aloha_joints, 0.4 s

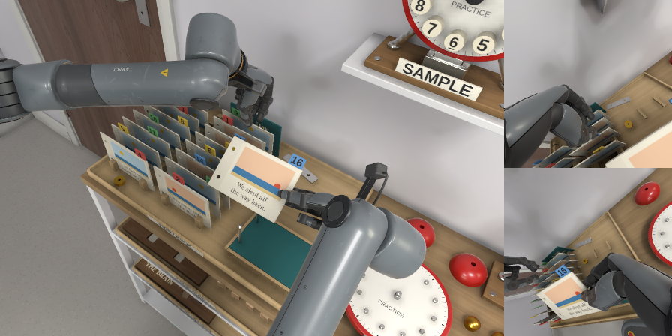R joints 25 19 1 96 66 -89 77, 607 -119 185, -19 96 -21, 66 -3 -75, 0, tips 16 41 123, 24 55 125, 6 54 124, -13 42 57. L joints 64 29 -53 83 38 -85 63, 692 42 214, -7 0 -100, -99 -12 7, 12, tips 17 -33 123, 25 -61 125, 6 -61 124, -13 -40 66. Torso joints 638. Base. Camera 252 -340 727, 50 43 -75, 67 -74 2
[1.114, 0.507, -0.920, 1.445, 0.656, -1.488, 1.105, 0.13, 0.017, -0.033, 0.123, 0.025, -0.061, 0.125, 0.006, -0.061, 0.124, -0.013, -0.040, 0.066, 0.434, 0.333, 0.012, 1.677, 1.144, -1.559, 1.339, 0.00, 0.016, 0.041, 0.123, 0.024, 0.055, 0.125, 0.006, 0.054, 0.124, -0.013, 0.042, 0.057, 0.638, 0.000, 0.000, 0.000]

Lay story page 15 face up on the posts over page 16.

[0.950, 0.606, -0.971, 1.545, 0.435, -1.299, 1.172, 0.13, 0.017, -0.032, 0.124, 0.025, -0.061, 0.125, 0.006, -0.062, 0.124, -0.013, -0.040, 0.067, 0.509, 0.399, 0.018, 1.567, 1.191, -1.750, 1.510, 0.00, 0.022, 0.070, 0.107, 0.023, 0.037, 0.117, 0.006, 0.040, 0.116, -0.013, 0.041, 0.057, 0.638, 0.000, 0.000, 0.000]
